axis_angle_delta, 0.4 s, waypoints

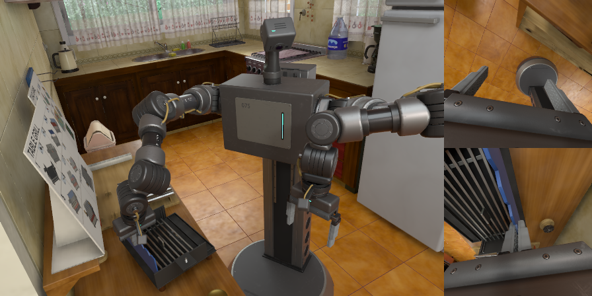R 620 -189 122, -10 -31 -94, 95 -31 0, 4. L 422 280 204, 5 -4 -100, -23 -97 3, 110. Base. Camera 1051 471 785, -73 -52 -45, -55 83 -8

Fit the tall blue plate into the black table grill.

right position: 0.0 0.0 -2.3; rotation: 0.52 -0.74 -0.42 0.2; gripper: 0.0
left position: -0.1 -0.1 0.1; rotation: -0.28 -0.96 0.04 0.1
base: 0.0 0.0 0.0
